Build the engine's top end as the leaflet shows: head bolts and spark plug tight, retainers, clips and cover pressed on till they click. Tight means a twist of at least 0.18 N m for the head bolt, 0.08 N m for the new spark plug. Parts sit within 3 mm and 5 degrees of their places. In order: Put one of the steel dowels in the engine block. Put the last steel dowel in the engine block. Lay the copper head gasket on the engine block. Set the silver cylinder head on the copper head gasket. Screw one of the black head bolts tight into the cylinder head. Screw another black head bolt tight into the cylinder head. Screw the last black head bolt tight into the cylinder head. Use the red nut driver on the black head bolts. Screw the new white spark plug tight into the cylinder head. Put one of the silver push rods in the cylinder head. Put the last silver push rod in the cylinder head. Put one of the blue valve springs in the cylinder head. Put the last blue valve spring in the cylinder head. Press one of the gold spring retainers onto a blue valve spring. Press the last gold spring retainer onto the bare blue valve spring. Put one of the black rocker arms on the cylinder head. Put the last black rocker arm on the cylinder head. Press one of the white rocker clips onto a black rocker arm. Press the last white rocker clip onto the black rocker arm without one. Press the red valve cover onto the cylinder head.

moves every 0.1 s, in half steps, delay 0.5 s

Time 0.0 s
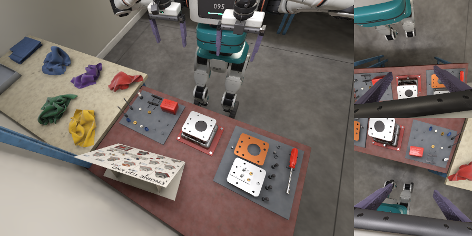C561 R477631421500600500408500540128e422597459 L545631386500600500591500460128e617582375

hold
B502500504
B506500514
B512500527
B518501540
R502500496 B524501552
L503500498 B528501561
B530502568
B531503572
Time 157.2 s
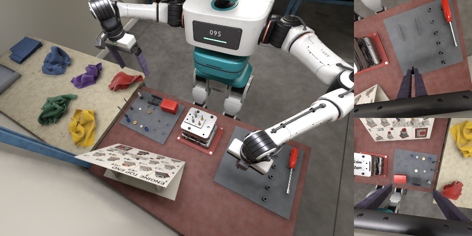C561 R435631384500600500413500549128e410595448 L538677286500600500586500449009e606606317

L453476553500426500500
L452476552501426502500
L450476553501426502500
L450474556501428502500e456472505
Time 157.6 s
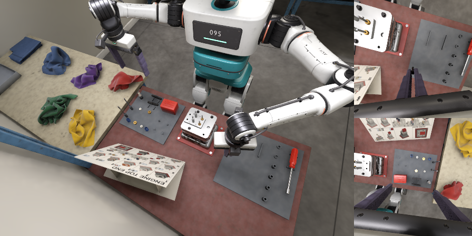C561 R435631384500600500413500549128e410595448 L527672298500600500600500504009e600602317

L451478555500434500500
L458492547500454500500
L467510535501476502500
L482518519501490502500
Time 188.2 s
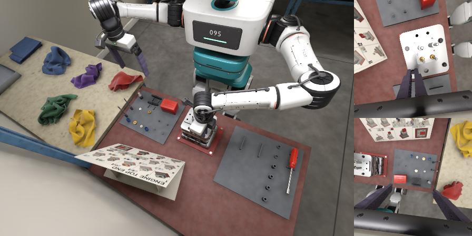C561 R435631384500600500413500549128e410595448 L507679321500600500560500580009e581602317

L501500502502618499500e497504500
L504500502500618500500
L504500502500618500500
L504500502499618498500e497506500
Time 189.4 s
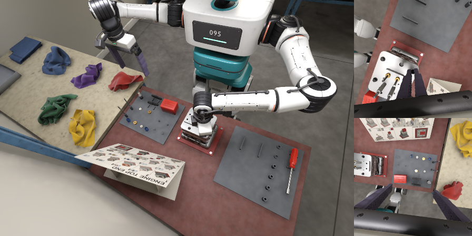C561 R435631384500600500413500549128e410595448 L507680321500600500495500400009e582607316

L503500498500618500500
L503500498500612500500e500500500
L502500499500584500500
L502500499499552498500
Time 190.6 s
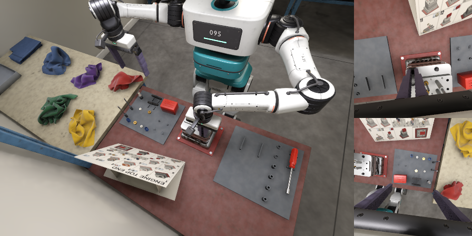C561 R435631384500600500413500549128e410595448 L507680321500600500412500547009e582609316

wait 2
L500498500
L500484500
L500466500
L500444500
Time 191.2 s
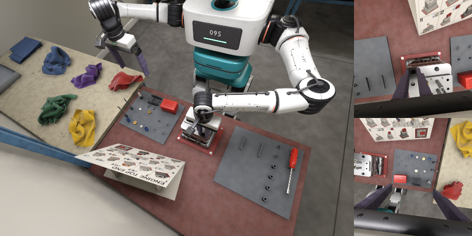C561 R435631384500600500413500549128e410595448 L507680321500600500412500547014e582609316

L507434500500500500530
L538448491496500501500
L574478482492500503500e580486500
L593508474488498507500e611500504
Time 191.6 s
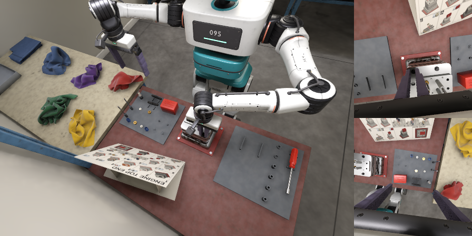C561 R435631384500600500413500549128e410595448 L507677321500600500412500548014e582607316

L601532471482498509500
L605542470482500509500
L605542470482500509500
L605540470480498510500
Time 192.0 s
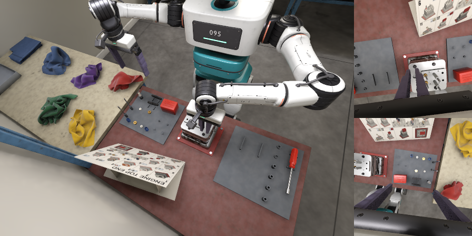C561 R435631384500600500413500549128e410595448 L513666319499600497412500548025e592602316

L604540471480498510500
L604540471480500507500
L605540470480498507500
L605538470480498510500
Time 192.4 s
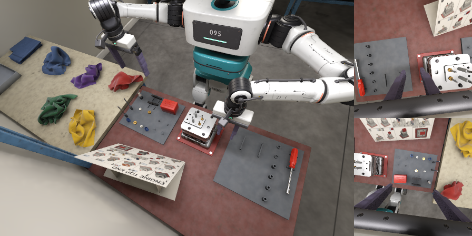C561 R435631384500600500413500549128e410595448 L535672313491598485412500547044e620608321

L607538472480498510500
L607538472480498510500
Re500500500 L605538470479500509500e558500622
L605538470479500509500e540498613
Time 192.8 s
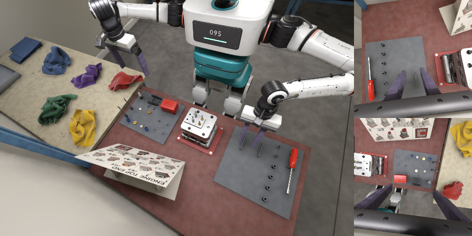C561 R435631384500600500413500549128e410595448 L558681306484594470411500546044e646614339

L601536471480498510500e527494595
L593534477485498506500e515492569
L578532481489498506500
L555534486492500503500
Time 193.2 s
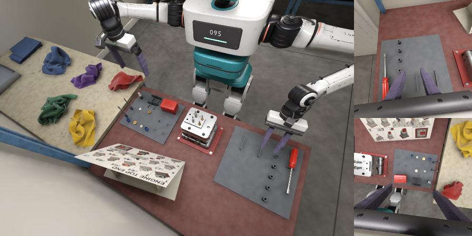C561 R435631384500600500413500549128e410595448 L582690299477587456411500545044e663614366

L534536492
L514526495
L503516498500498500500
hold
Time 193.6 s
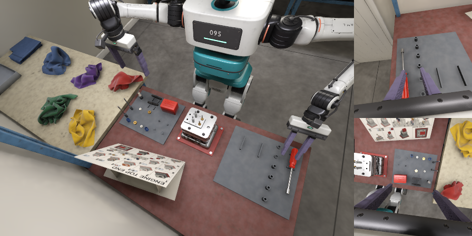C561 R435631384500600500413500549128e410595448 L603698294472578445411500545044e667613382

hold
hold
L500522503
L500544503
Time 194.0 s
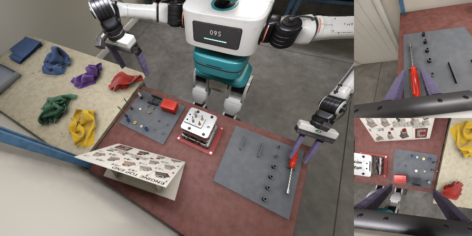C561 R435631384500600500413500549128e410595448 L609704292471577443411500545044e667613381

L500540500
L500526500500500500492
L500512500
L500504500
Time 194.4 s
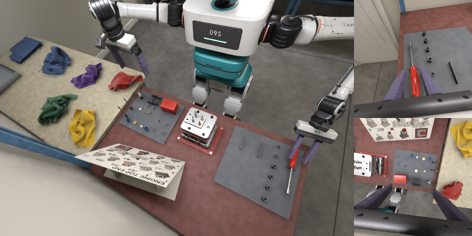C561 R435631384500600500413500549128e410595448 L609705292472577442410500545044e667613381

hold
hold
L500500500500500500492
hold
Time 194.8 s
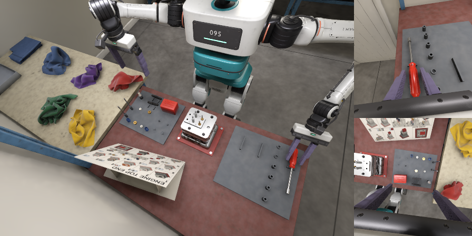C561 R435631384500600500413500549128e410595448 L609713292472577442410500544044e667617378

L500500500500500500492
hold
hold
L500496500
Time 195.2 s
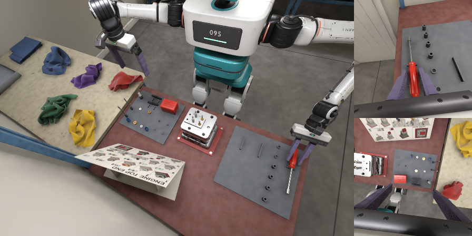C561 R435631384500600500413500549128e410595448 L609713292472577443410500544036e667617378

L500476500500500500492
L500450500500498500500
Re500500500 L503420500506490498500e504466525
Re500500500 L504400499514482495500e503470523
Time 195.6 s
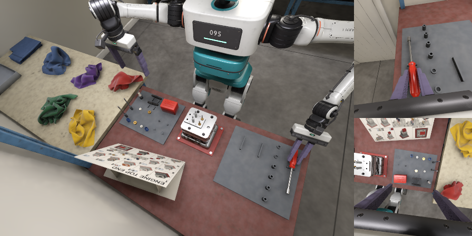C561 R435631384500600500413500549128e410595448 L609713292472577443410500544026e667617378

L505400504524470492500e498486501
L503410508533460490500
L488420514540456493500
L470430520539454495500
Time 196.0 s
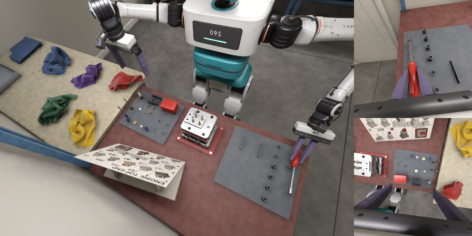C561 R435631384500600500413500549128e410595448 L609703292474578443409500541026e667612381

L449444526539452498500
L433456531541452501500
L427462533541454504500
L424462532539454508500
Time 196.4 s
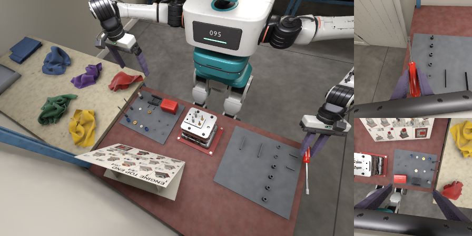C561 R435631384500600500413500549128e410595448 L609683294493591459401499515026e666611375

L421462532537452512500e448498429
Re500496503 L419460532536452515500e455492444
L419460532535454519500
L417460530533454523500
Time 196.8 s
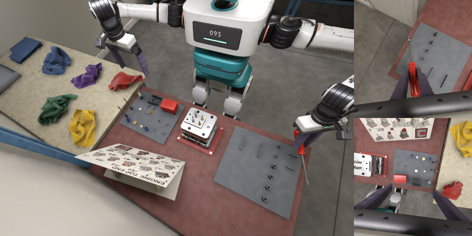C561 R435631384500600500413500549128e410595448 L596672301502599487402499480026e656614352

L416460529531454527500
L415458527529454528500
L414456525526454531500
L413456524523454533500
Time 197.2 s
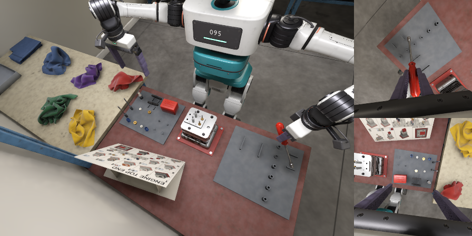C561 R435631384500600500413500549128e410595448 L579663308491599514416500446026e646613339

L416456521519454535500
L416456519518454537500
L415454517513454538500
L415454514508454534500
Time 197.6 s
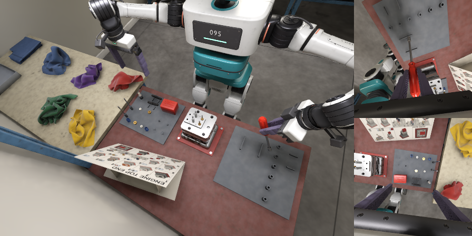C561 R435631384500600500413500549128e410594448 L560654314464589527440500420026e644613337

L417456513504452522500
L420458513499450508500
L420458513498450501500e461480459
L422458514500452503500
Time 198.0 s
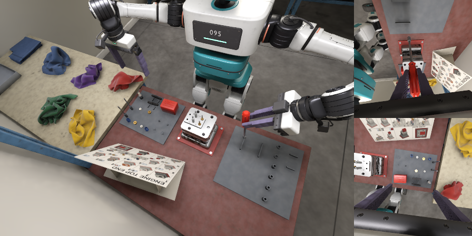C561 R435631384500600500413500549128e410594448 L541644319433572520471500404026e649614342

L422456514500452503500
L418454515501448502500
L414450515501446502500e347420431
L406448521500456503500e338408455
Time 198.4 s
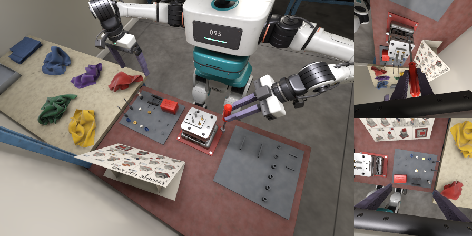C561 R435631384500600500413500549128e410594448 L523635322425565494508500400026e645612338

L404452525500470503500e347420481
L433500521501486502500
L468556511
L492578503
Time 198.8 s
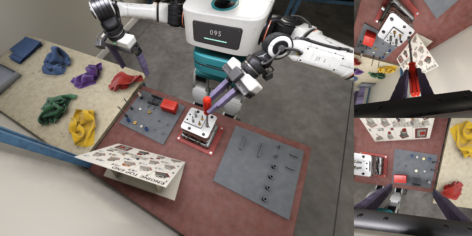C561 R435631384500600500413500549128e410595448 L505625325432565466545500411026e619599322

L498572501
L500554500
L501536502
L501518502e496504501
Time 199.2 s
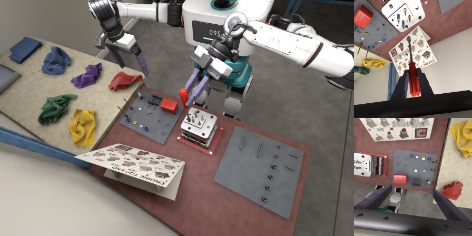C561 R435631384500600500413500549128e410595448 L490625329438564456557500418026e596591319

L500506500e497496502
hold
hold
L502504499
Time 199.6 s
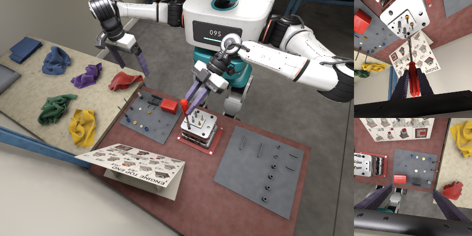C561 R435631384500600500413500549128e410595448 L490638329437564457557500418026e595598317

L500508497
L500510500
L500510500
L500510500
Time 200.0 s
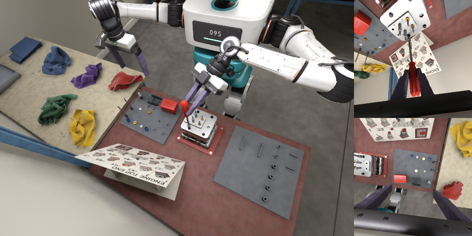C561 R435631384500600500413500549128e410595448 L490638329437564457557500418026e595598317

L500508500500502500500
L500508500500514500500
L500508500499530498500
L500508500500536500500
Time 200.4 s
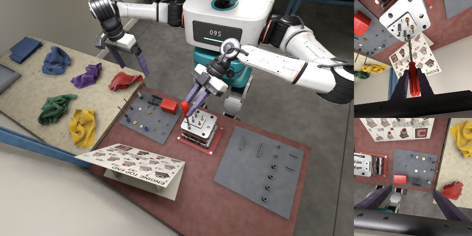C561 R435631384500600500413500549128e410595448 L490640329437564457557500418026e595599317

L500508500502536499500
L500508500500538497500
L498506501499538498500
L501500502499536498500e532502509
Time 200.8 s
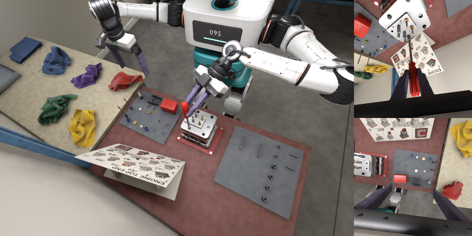C561 R435631384500600500413500549128e410595448 L490641329434564461550500414026e598600317

L501500502497538500500
L500498500498538501500
L500498500500538500500
L500498500500538500500
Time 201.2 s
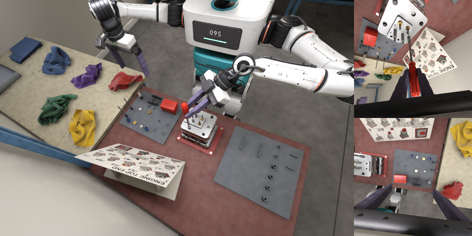C561 R435631384500600500413500549128e410595448 L490642329425564485521501402026e612605319

L498498501498538501500
L500498503498538501500
L500500503498538501500
L500500503498538501500
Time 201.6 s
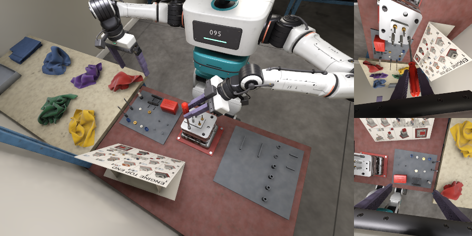C561 R435631384500600500413500549128e410595448 L490642330424565506493500400026e616607320

L501500502498534501492
L501500502498522501500
hold
L500500500500504500500
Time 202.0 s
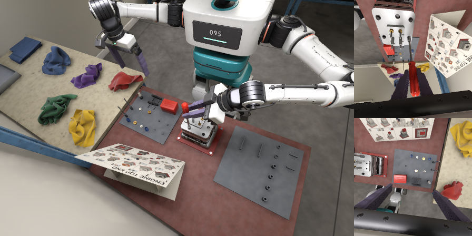C561 R435631384500600500413500549128e410595448 L490642330428564527465500406023e612612318

L500500500500504500500
hold
hold
L500500500500514500500
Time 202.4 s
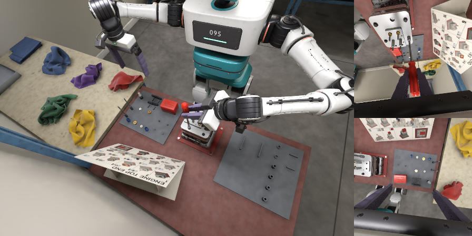C561 R435631384500600500413500549128e410595448 L490641330433564538451500413024e608614317

L500500500500522500500
hold
L501500502498506501500
hold
